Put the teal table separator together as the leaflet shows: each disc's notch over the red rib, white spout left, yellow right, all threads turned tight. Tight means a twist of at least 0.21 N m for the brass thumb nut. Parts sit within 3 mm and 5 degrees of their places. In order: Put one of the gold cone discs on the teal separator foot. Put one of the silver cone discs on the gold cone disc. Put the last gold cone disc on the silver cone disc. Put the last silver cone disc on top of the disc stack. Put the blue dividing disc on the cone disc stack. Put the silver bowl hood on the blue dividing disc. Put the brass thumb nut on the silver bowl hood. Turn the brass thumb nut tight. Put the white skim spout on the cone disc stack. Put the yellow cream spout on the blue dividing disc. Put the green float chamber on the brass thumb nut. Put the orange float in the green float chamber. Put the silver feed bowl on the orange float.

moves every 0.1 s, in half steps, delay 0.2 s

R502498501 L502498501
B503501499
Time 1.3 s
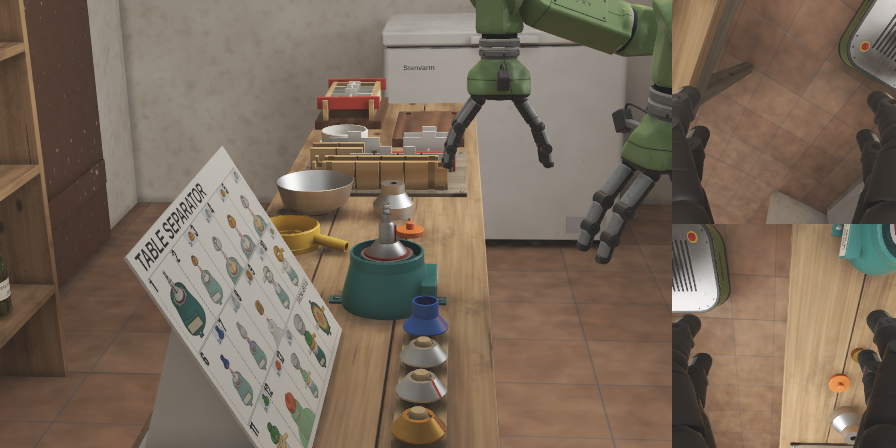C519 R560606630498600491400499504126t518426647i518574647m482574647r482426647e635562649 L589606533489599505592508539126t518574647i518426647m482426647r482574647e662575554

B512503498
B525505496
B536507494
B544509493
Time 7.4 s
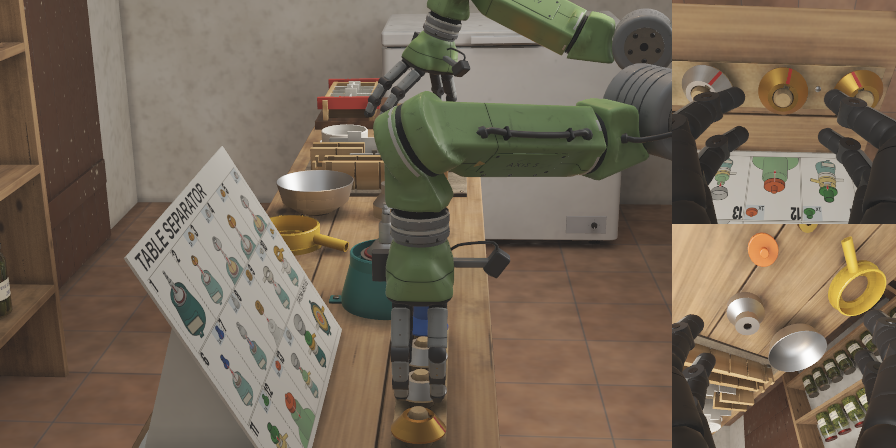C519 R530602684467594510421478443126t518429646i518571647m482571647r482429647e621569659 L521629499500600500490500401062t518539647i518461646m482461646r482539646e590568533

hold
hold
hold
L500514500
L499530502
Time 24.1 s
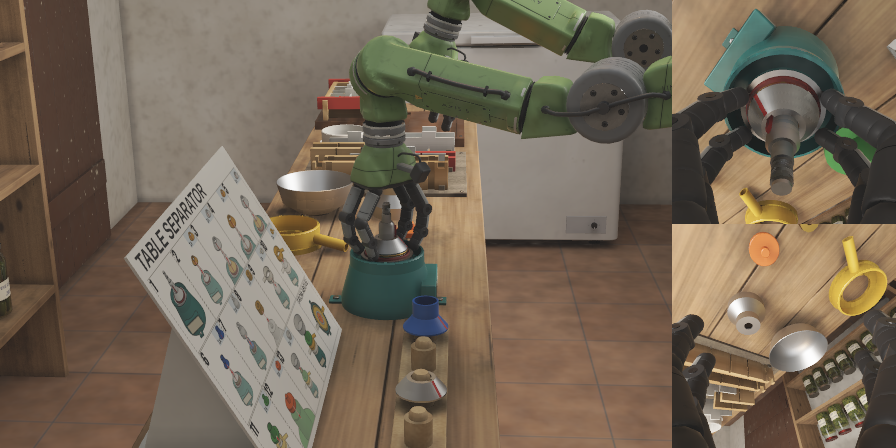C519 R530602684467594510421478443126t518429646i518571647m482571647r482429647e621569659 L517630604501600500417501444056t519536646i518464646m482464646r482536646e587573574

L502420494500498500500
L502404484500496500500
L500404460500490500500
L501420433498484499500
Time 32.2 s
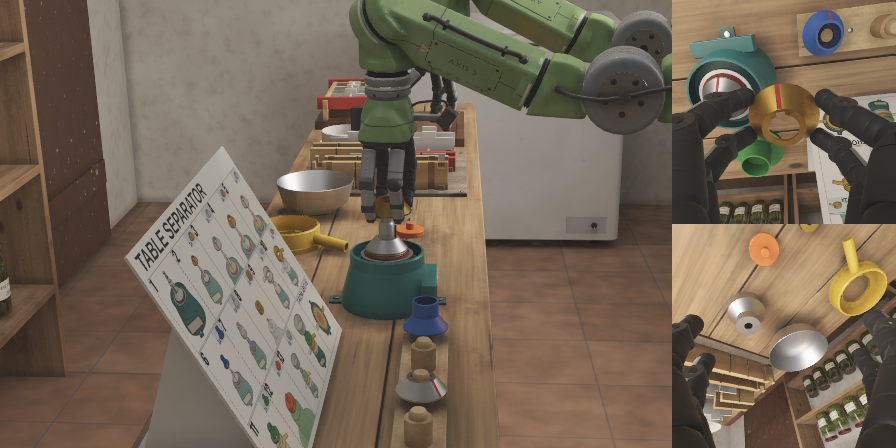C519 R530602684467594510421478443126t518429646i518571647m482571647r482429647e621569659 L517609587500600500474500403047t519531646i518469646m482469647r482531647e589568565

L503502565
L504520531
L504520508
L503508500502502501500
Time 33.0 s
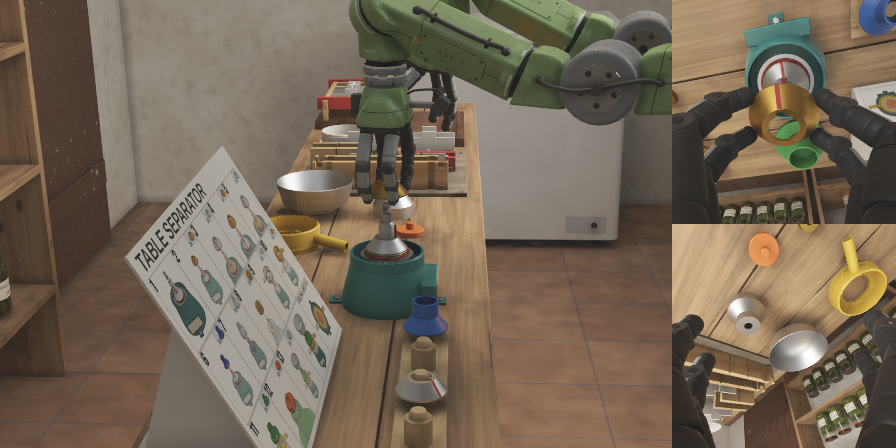C519 R530602684467594510421478443126t518429646i518571647m482571647r482429647e621569659 L517609605500600500468500405047t519531646i518469646m482469647r482531647e585567575

L501506498
L501516496
L501530496500498500500
L501544496
L501552498
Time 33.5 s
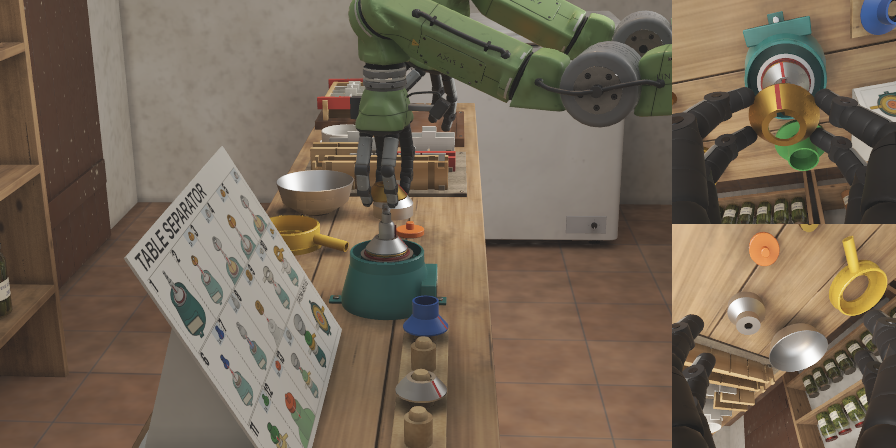C519 R530602684467594510421478443126t518429646i518571647m482571647r482429647e621569659 L517611605500600500468500405047t519531646i518469646m482469647r482531647e585568575

L503554500
L503546500502500501500
L503536500
L501526498
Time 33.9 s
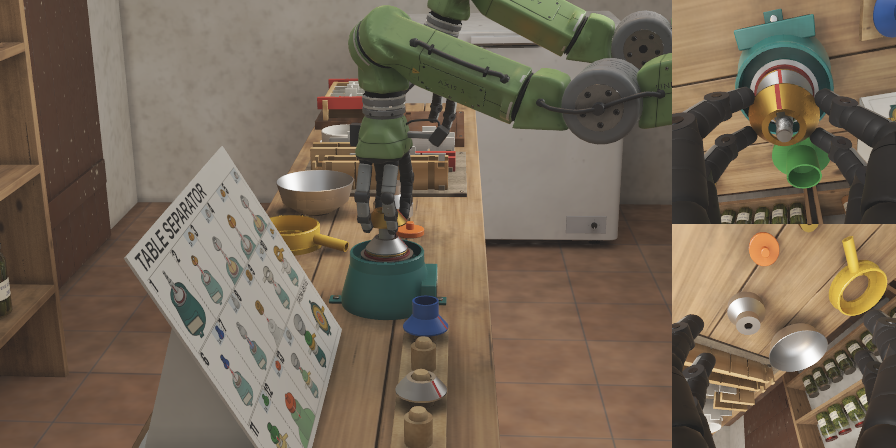C519 R530602684467594510421478443126t518429646i518571647m482571647r482429647e621569659 L517621604500600500469500405047t519531646i518469646m482469647r482531647e586574574

L501520498
L501512498t500499500i500502500m500502500r500498500
L501506498t499500500i500501500m500500501r500499500
Lt500501500i500499500m500499500r500501500
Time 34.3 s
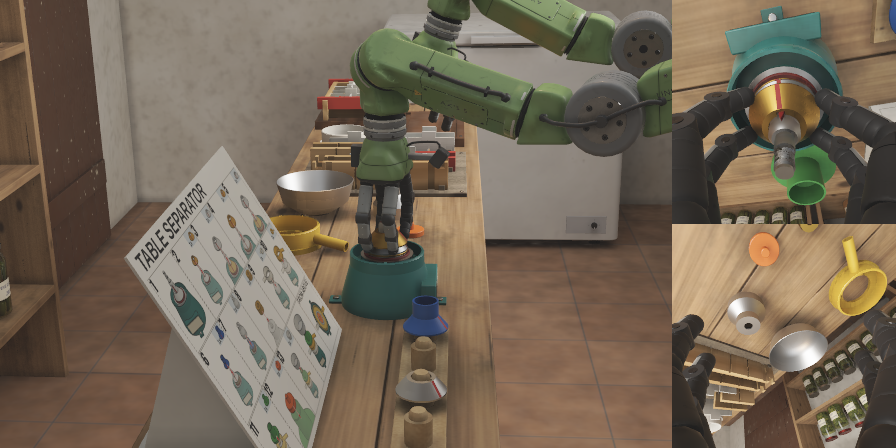C519 R530602684467594510421478443126t518429646i518571647m482571647r482429647e621569659 L517628604500600501469500405047t519531646i518469646m482469647r482531647e587577574

Lt500502500i500498500m500498500r500502500
Lt500503500i500497500m500498500r500503500
Lt500503500i500497500m500497500r500503500
Li500497500m500496500r500503500
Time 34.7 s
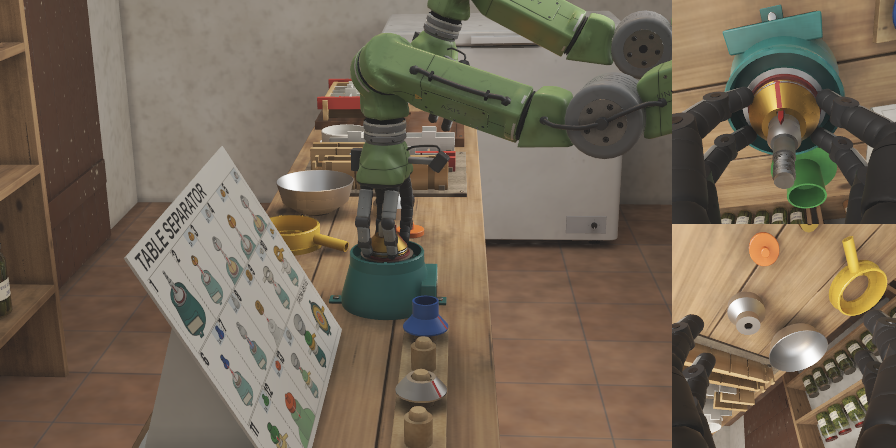C519 R530602684467594510421478443126t518429646i518571647m482571647r482429647e621569659 L517629604500600501469500405049t519533646i518468647m482468647r482533647e587578574

hold
Lt500501500i500498500
hold
hold
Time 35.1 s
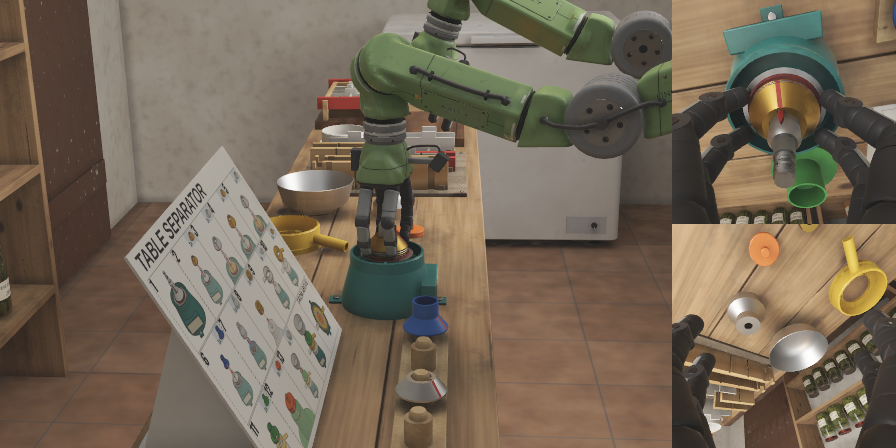C519 R530602684467594510421478443126t518429646i518571647m482571647r482429647e621569659 L517629604500600501469500405055t519536646i518465647m482464647r482536647e587578574

hold
hold
hold
L504498495
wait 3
L501476498
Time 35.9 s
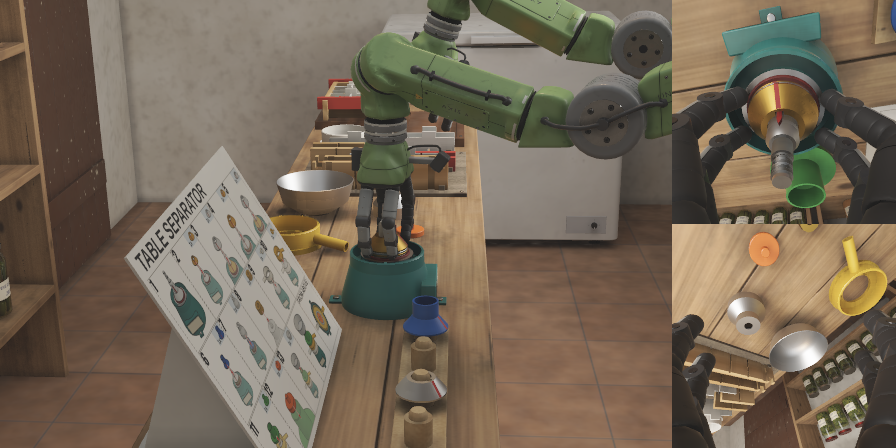C519 R530602684467594510421478443126t518429646i518571647m482571647r482429647e621569659 L517629604500600501469500405057t519536646i518464647m482464647r482536647e587578574

L501448498
L503418492
L505404481500498500500
R504498498 L505408454500494500500
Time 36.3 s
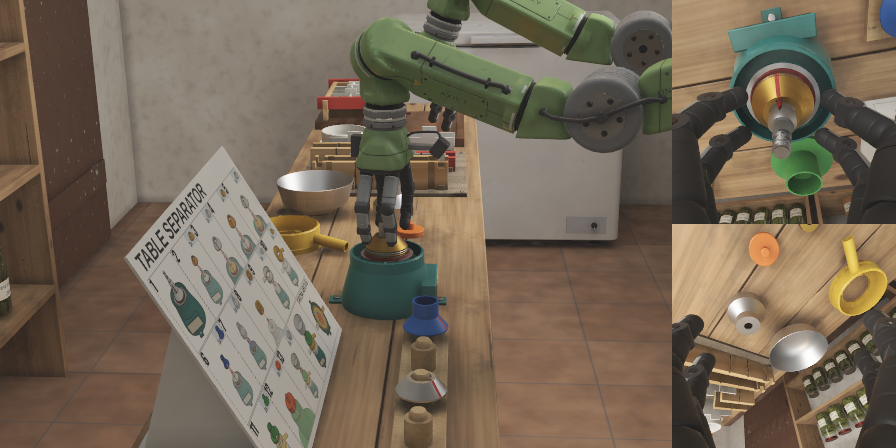C519 R530602684467594510421478443126t518429646i518571647m482571647r482429647e621569659 L517622604499600501469500405057t519536646i518464647m482464647r482536647e587576574

L505430424500488497500
L508470400500486497500
L506504389498484499500
L508528388498484499500
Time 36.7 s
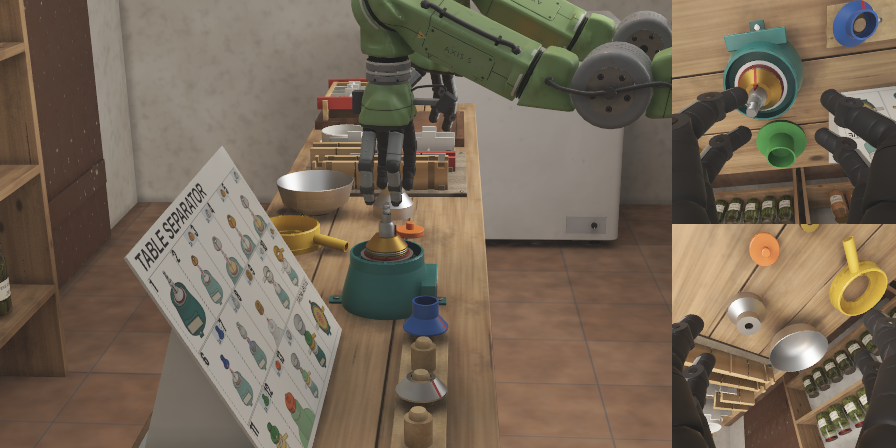C519 R531602684467594509421478443126t518429646i518571647m482571647r482429647e621569659 L518605593499600501475501403057t519536646i518464647m482464647r482536647e587568570

L508536390498484499500
L508538390498484499500
L508538390498484499500
L510540392500484500500
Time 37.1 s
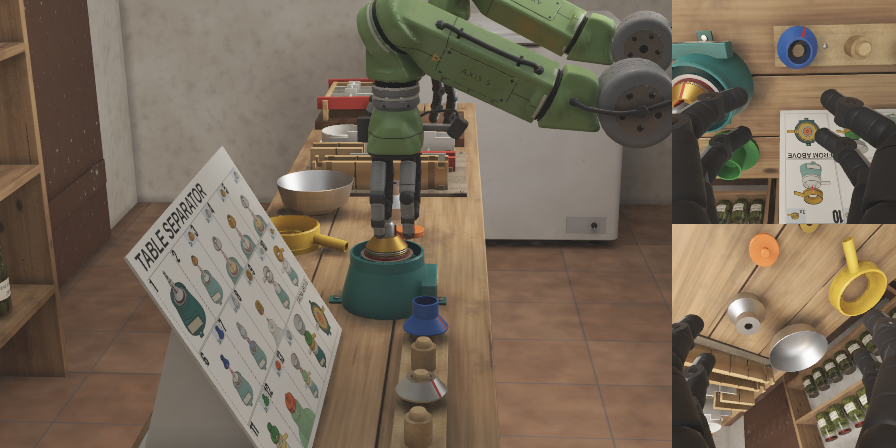C519 R531602684467594510421478443126t518429646i518571647m482571647r482429647e621569659 L519611570500600501486501401057t519536646i518464647m482464647r482536647e592571561

L510540392499484502500
L510540392497484500500
L508538393498484499500t500502500i500499500m500499500r500502500
L508536398498484499500
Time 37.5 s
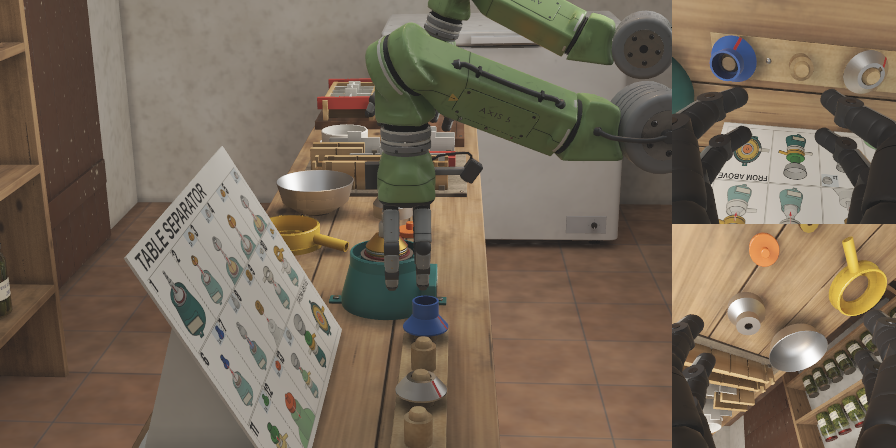C519 R531602684467594510421478443126t518429646i518571647m482571647r482429647e621569659 L521620547500600501497501400057t519536646i518464647m482464647r482536647e595577552

L507534405497486500500t500503500i500497500m500497500r500503500
L507526428499490502500
L505516454499492502500
L504506478
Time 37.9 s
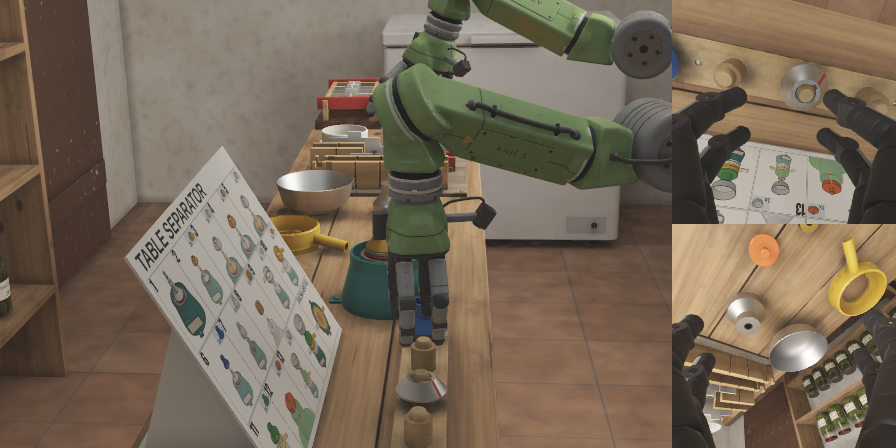C519 R531602684467594510421478443126t518429646i518571647m482571647r482429647e621569659 L522628526501600501508500400061t519539646i518462647m482462647r482538647e595580545

L502500494
hold
hold
hold
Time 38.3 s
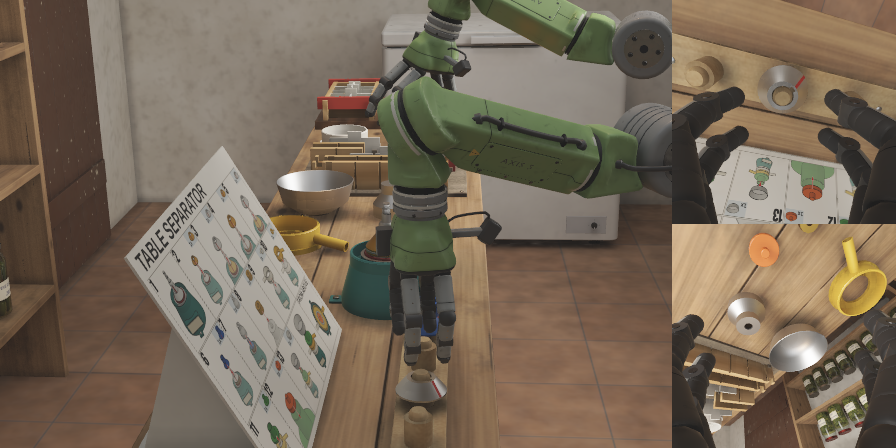C519 R531602684467594510421478443126t518429646i518571647m482571647r482429647e621569659 L523629521500600500511500401062t519539646i518461647m482461647r482539647e595581543

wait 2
L503498502
hold
L502498501
hold
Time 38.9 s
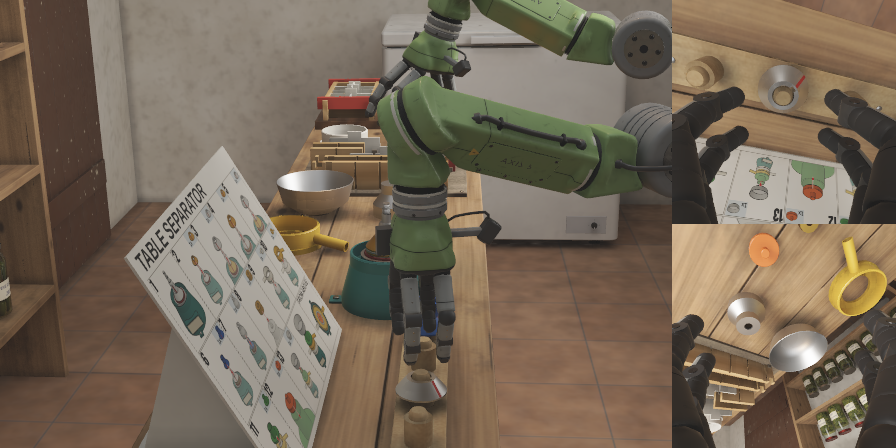C519 R531602684467594510421478443126t518429646i518571647m482571647r482429647e621569659 L523629522500600500511500401062t519539646i518461647m482461647r482539647e595581543

hold
L502522501
L502546501
L502560501
L503558500
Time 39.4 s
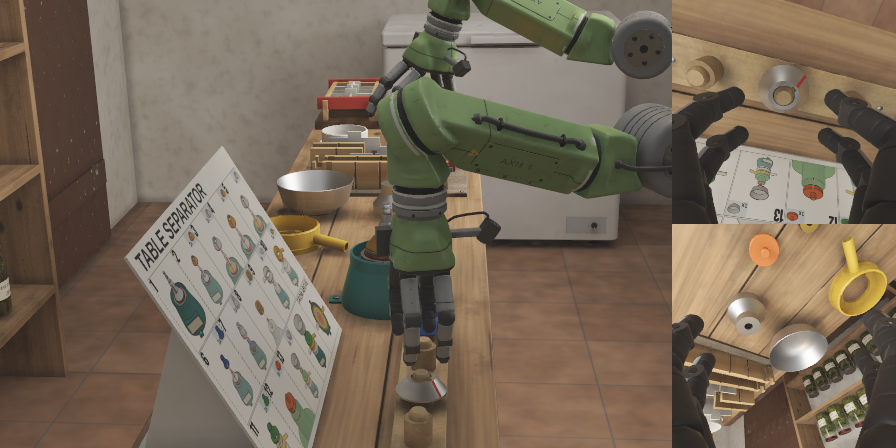C519 R531602684467594510421478443126t518429646i518571647m482571647r482429647e621569659 L523631522500600500511500401062t519539646i518461647m482461647r482539647e595582543

L503546500
L503530500
L502512501
hold
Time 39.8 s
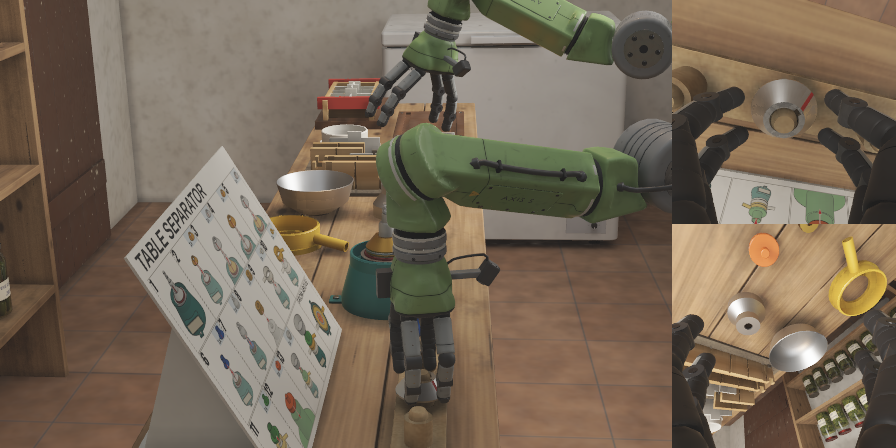C519 R530602684467594510421478443126t518429646i518571647m482571647r482429647e621569659 L523643522501600500511500401063t519539646i518461647m482461647r482539647e596587543

hold
Lt500497500i500503500m500503500r500497500
Lt500492500i500508500m500508500r500492500
Lt500488500i500512500m500512500r500488500
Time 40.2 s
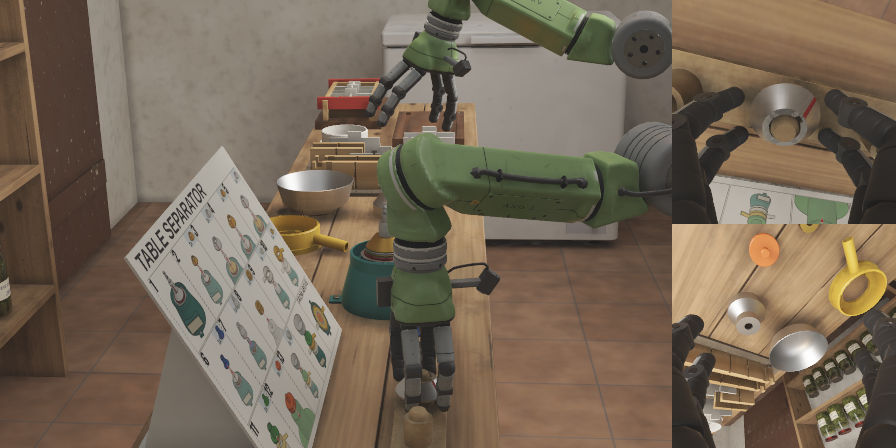C519 R531602684467594510421478443126t518429646i518571647m482571647r482429647e621569659 L523644522500600500511500401062t519539646i518461647m482461647r482539647e597587543

Lt500488500i500512500m500512500r500488500
Lt500498500i500504499m500505499r500495499
Lt500499499i500505498
Lm500504498
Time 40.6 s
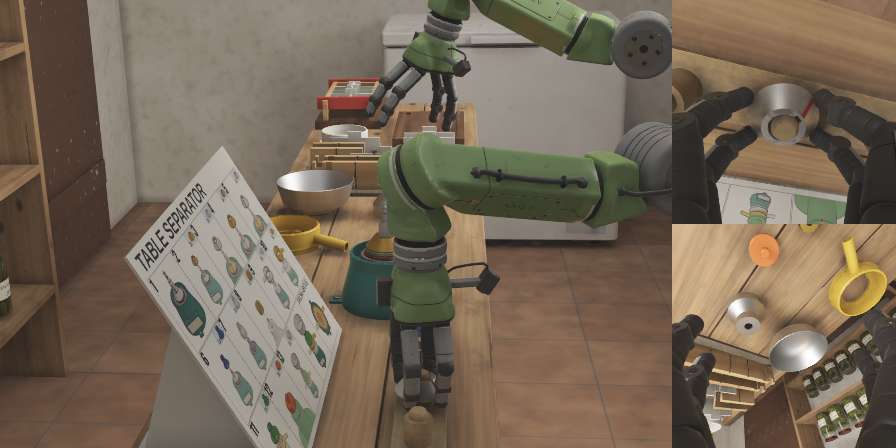C519 R531602684467594510421478443126t518429646i518571647m482571647r482429647e621569659 L523644522500600500511500401046t519530647i518468647m482469647r482531647e597587543

Li500504499m500503499
Li500503500
hold
hold
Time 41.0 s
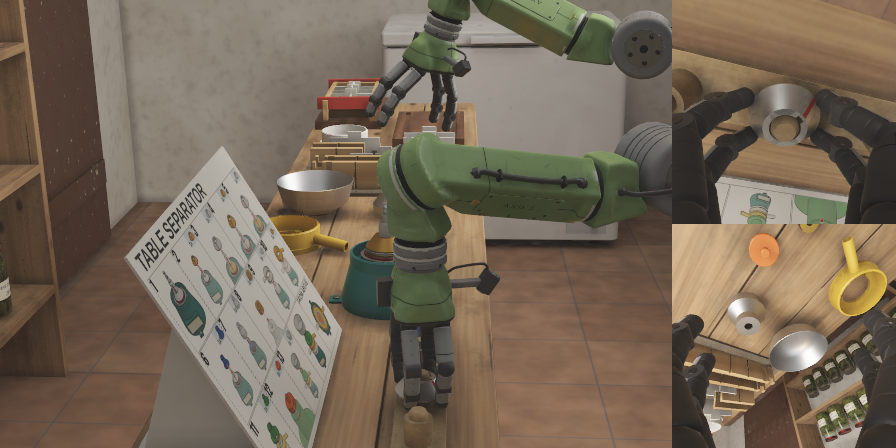C519 R531602684467594510421478443126t518429646i518571647m482571647r482429647e621569659 L523644522500600500511500401047t519531646i518469646m482470646r482532647e597587543

L503476500
L502450497500498500500
L509430482500488500500
L515426467500476500500
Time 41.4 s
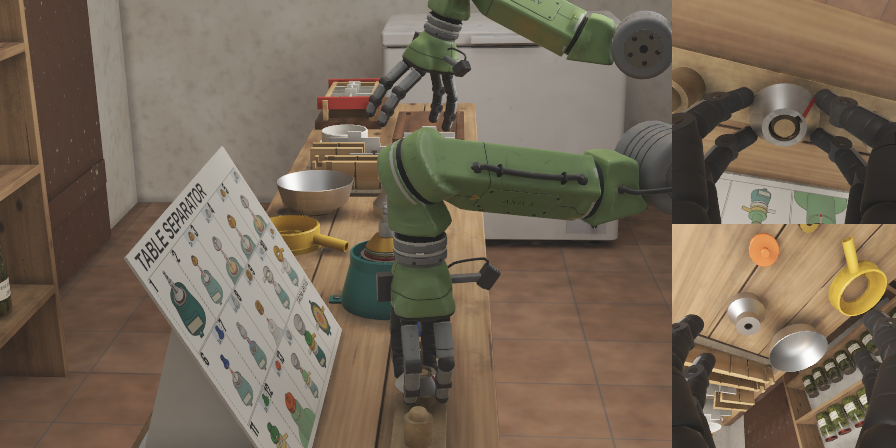C519 R531602684467594510421478443126t518429646i518571647m482571647r482429647e621569659 L523641522500600500511500401047t519531646i518468646m482469646r482531647e597587543

L521428453501466498500
L521434446501462498500
L522438444501462498500
L522440444498462499500
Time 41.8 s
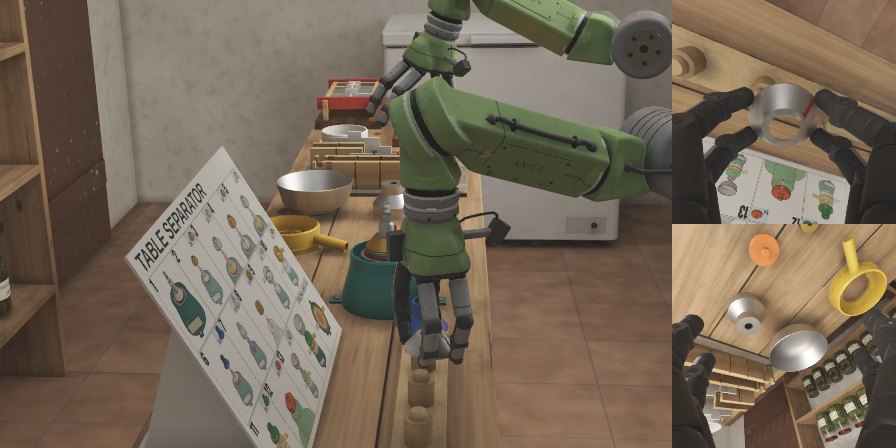C519 R531602684467594510421478443126t518429646i518571647m482571647r482429647e621569659 L526626514500600500529500404047t519531646i518468646m482469646r482531647e596582541

L522438444498460499500
L523438447500460500500
L522440449500464500500
L520448455498468499500
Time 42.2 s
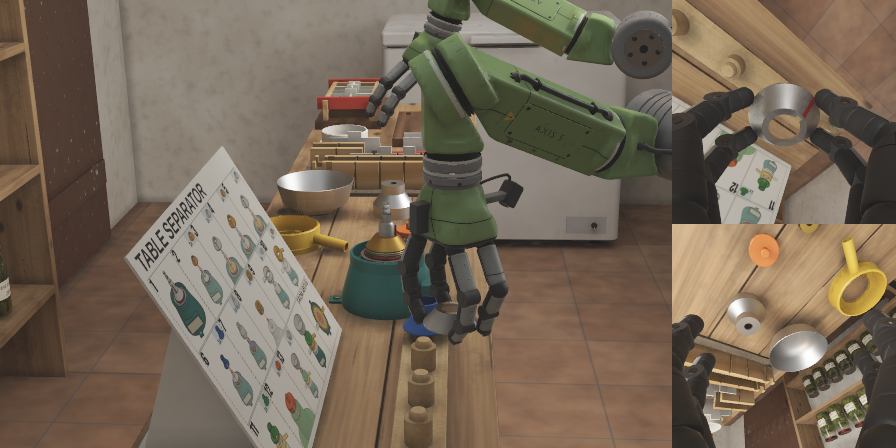C519 R531602684467594510421478443126t518429646i518571647m482571647r482429647e621569659 L530614502500600500555500416047t519531646i518468646m482469646r482531647e596576536

L514460465498474499500
L510472477500482500500
L506486489
L504494498
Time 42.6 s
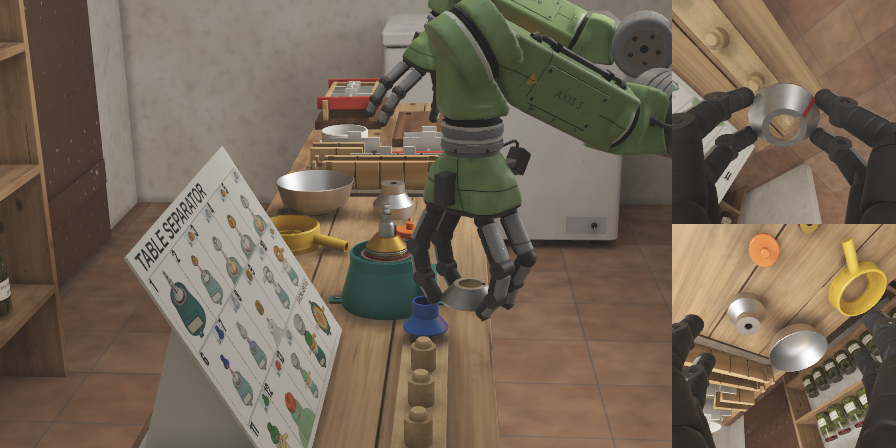C519 R531602684467594510421478443126t518429646i518571647m482571647r482429647e621569659 L533604494500600500572500430047t519531646i518468646m482469646r482531647e595569531

hold
hold
hold
B501496500
B503488500
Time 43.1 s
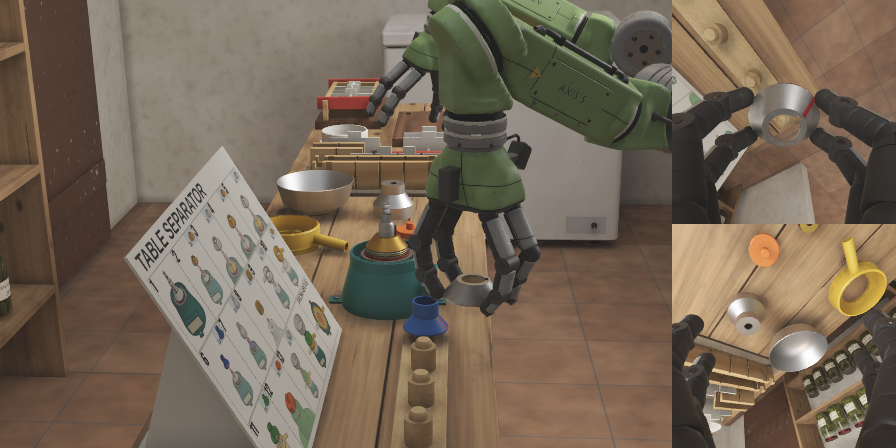C519 R531602684467594510421478443126t518429646i518571647m482571647r482429647e621569659 L534603493500600500573500431047t519531646i518468646m482469646r482531647e595568531

B506478500
L501496508498500499500 B508469501
L502494511 B510461501
B512454501
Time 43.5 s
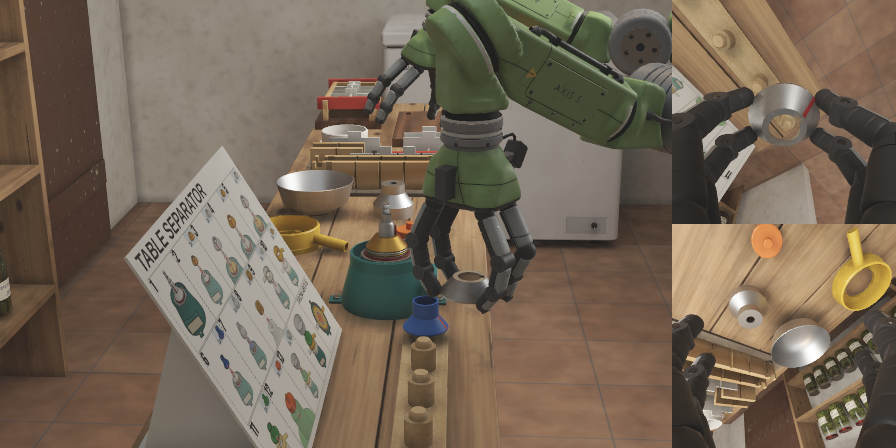C519 R530601689467594510421478443126t518429646i518571647m482571647r482429647e620570663 L533604498500600501573501431047t519531646i518468646m482469646r482531647e595567535

B514447500
B515442501
B516438501
B517434501
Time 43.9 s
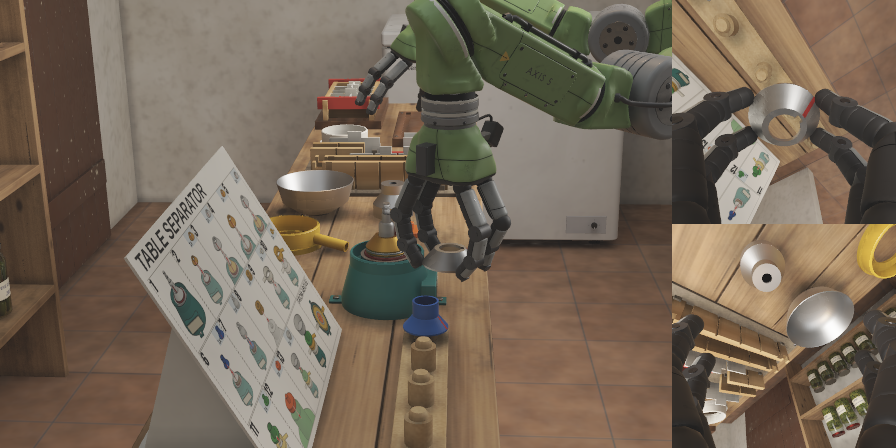C519 R526602711467594510421478443126t518429646i518571647m482571647r482429647e617570682 L530603519501600500573500432047t519531646i518468646m482469646r482531647e592567554

B518431501
B518431501
B518431501
B517432501
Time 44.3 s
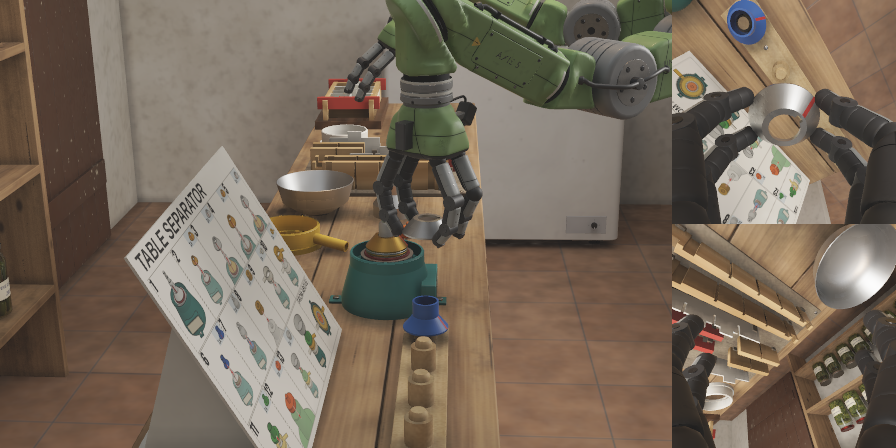C519 R521602738467594510421478442126t518429646i518571647m482571647r482429647e613569710 L526603547500600500573500432047t519531646i518468646m482469646r482531647e588567582

B517434501
B516438501
B515443501
B513449501
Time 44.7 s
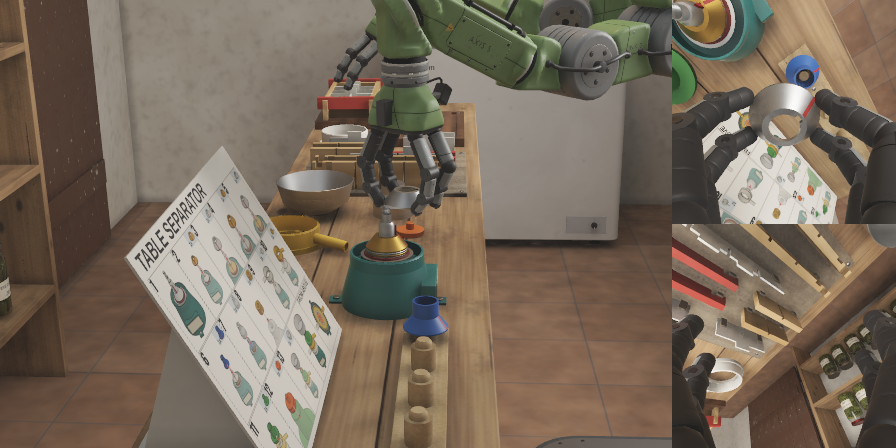C519 R517602767467594509422478442126t518429646i518571647m482571647r482429647e608569739 L522603576500600500573500432047t519531646i518468646m482469646r482531647e583567611

B511456500
R504496495500500500500 B509464500
R504496495 B507472501
B505480501
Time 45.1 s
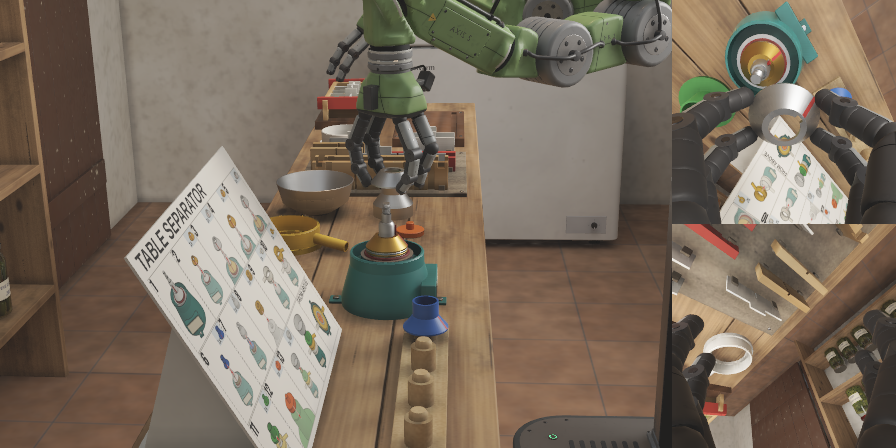C519 R513602789467594509422478442126t518429646i518571647m482571647r482429647e604569761 L518603598501600500574499432047t519531646i518468646m482469646r482531647e580567633

B503489500
hold
hold
hold
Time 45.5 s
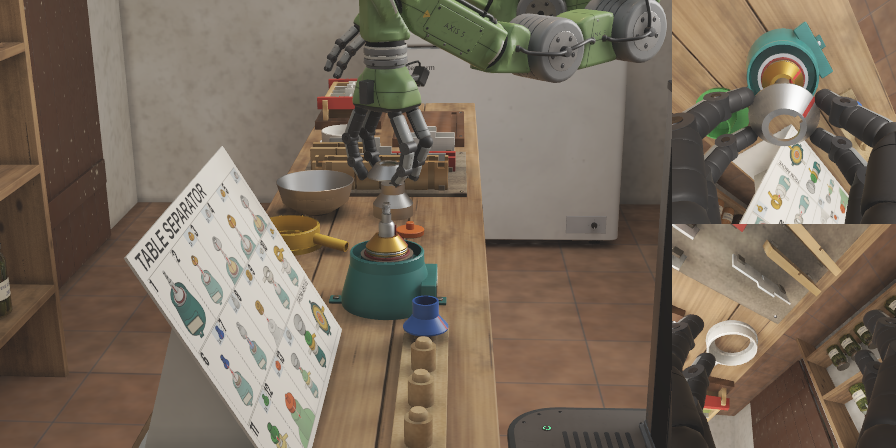C519 R512602796467594509422478442126t518429646i518571647m482571647r482429647e603569771 L517603605500600500574499432047t519531646i518468646m482469646r482531647e578567643

hold
hold
hold
hold
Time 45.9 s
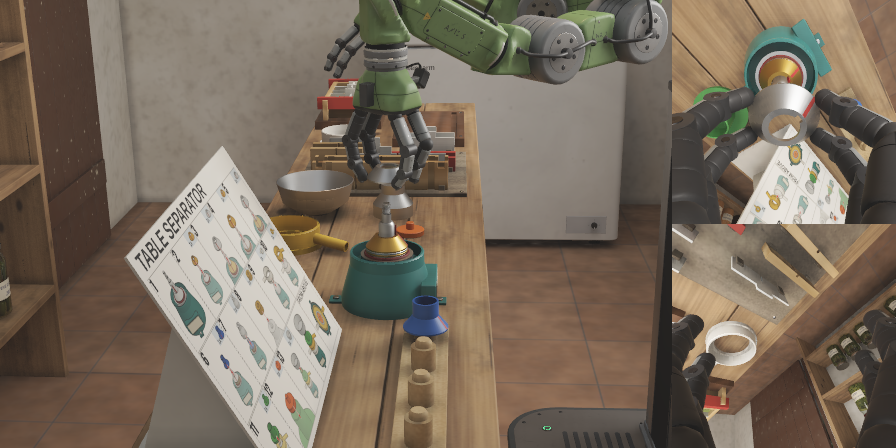C519 R512601795467594509422478442126t518429646i518571647m482571647r482429647e603569771 L517603603500600500574500432047t519531646i518468646m482469646r482531647e578567642

hold
hold
hold
hold
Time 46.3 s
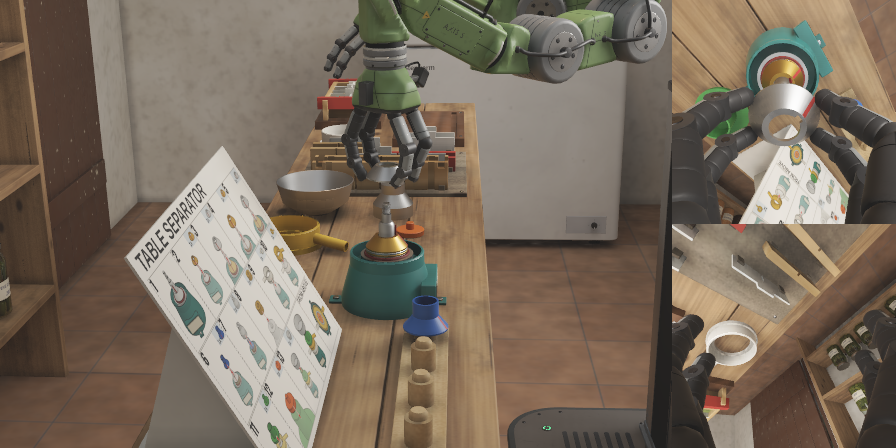C519 R512602795467594509422478442126t518429646i518571647m482571647r482429647e603569771 L517603604501600500574500432047t519531646i518468646m482469646r482531647e578567643

hold
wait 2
L500516503
L500536503500502500500e502522504
L500554503e508522506
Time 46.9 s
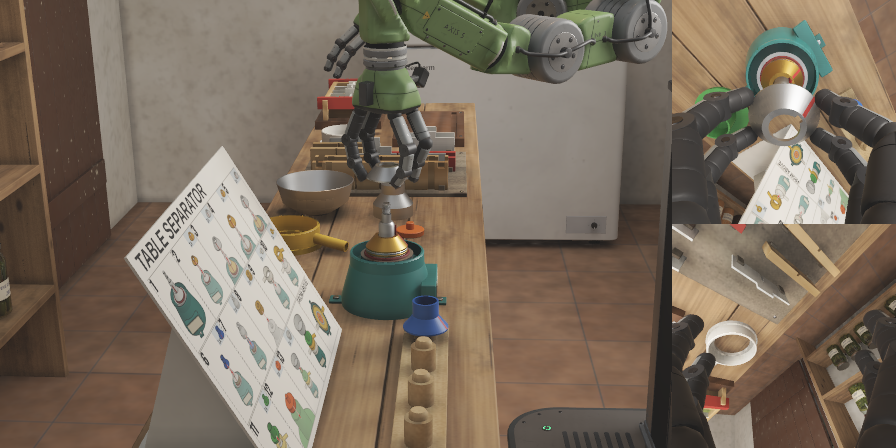C519 R512602795467594509422478442126t518429646i518571647m482571647r482429647e603569771 L517603604500600500574500432047t519531646i518468646m482469646r482531647e578567643

L499560502
L500564503499502502500
L502560501
L503552500
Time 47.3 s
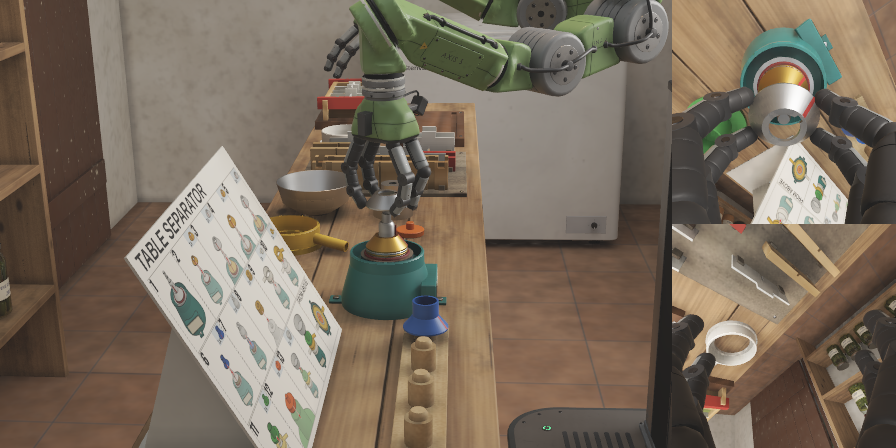C519 R512602795467594509422478442126t518429646i518571647m482571647r482429647e603569771 L517615604501600500573499432047t519531646i518468646m482469646r482531647e579572643

L503540500
L502530501
L503522502m500502500
L502510501t500499500i500501500m500501500r500499500
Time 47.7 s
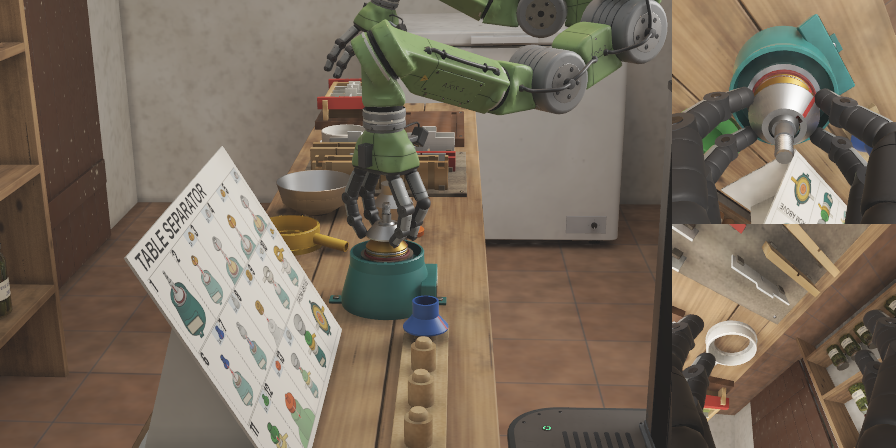C519 R512602795467594509422478442126t518429646i518571647m482571647r482429647e603569771 L517626604501600500572499431047t519531646i518468646m482469646r482531647e580579644

Lt500501500i500499500m500499500r500501500
L502498501t500502500i500499500m500499500r500502500
Lt500502500i500498500m500498500r500502500
Lt500503500i500497500m500497500r500503500
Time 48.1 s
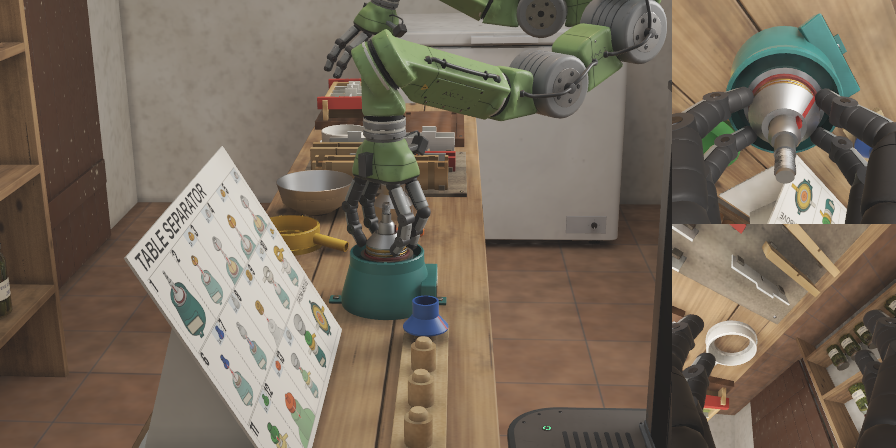C519 R512602795467594509422478442126t518429646i518571647m482571647r482429647e603569771 L517628604500600500572500431048t519532646i518468647m482468647r482532647e581581644

Lt500503500i500497500m500496500r500503500
Li500497500r500503500
hold
hold
Lt500501500m500499500
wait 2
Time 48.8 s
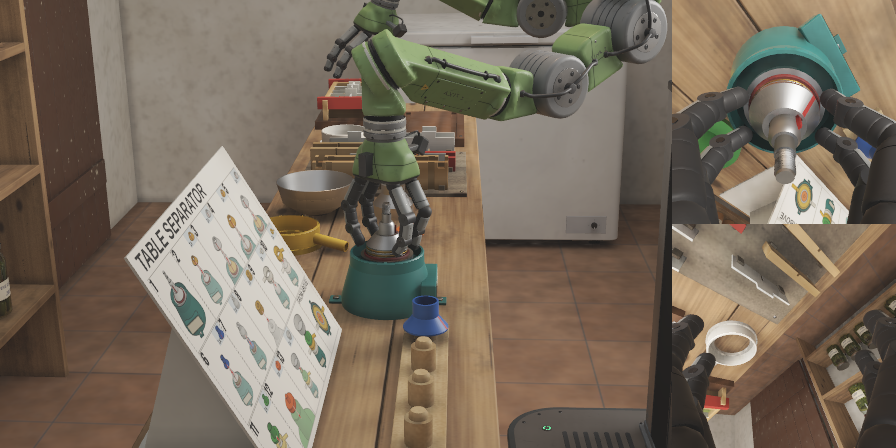C519 R512602795467594509422478442126t518429646i518571647m482571647r482429647e603569771 L517628604500600500572500431056t519536646i518464647m482464647r482536647e581581644

L502478501
L503456500
L504430498
L506416492500502500500
L508412473501510498500
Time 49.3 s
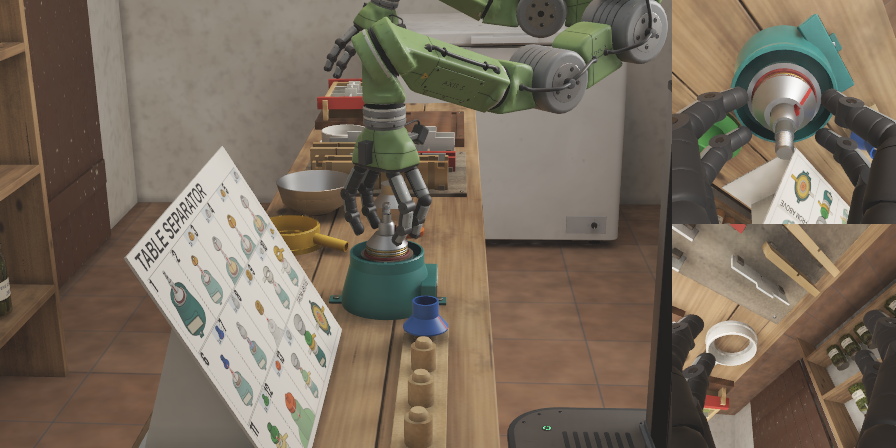C519 R512602795467594509422478442126t518429646i518571647m482571647r482429647e603569771 L517622604500600499572500431057t519536646i518464647m482464647r482536647e581579644

L514424452501518498500
L521458430502526501500
L527494415502532501500
Re497502500 L528524411500534500500e502482458
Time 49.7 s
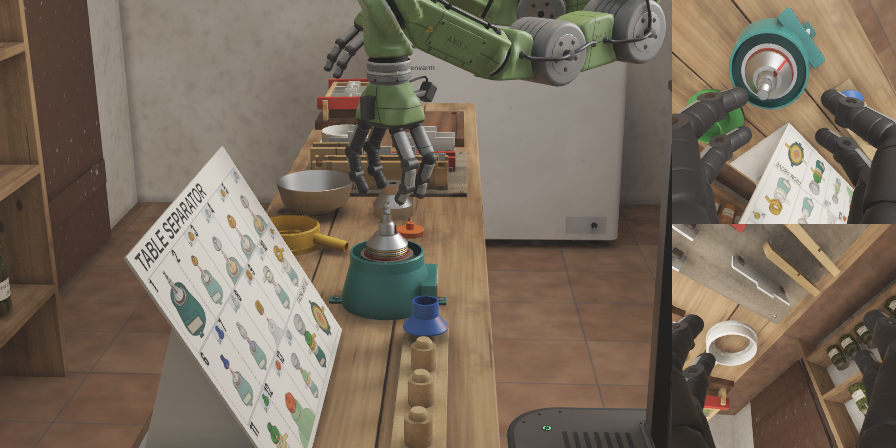C519 R512602795467594509422478442126t518429646i518571647m482571647r482429647e603569771 L519606597500600500566500425057t519536646i518464647m482464647r482536647e579568640

L527540412498534499500
L526548417499532502500
L524556423499530502500t500501500i500499500m500498500r500501500
L518564441497522500500
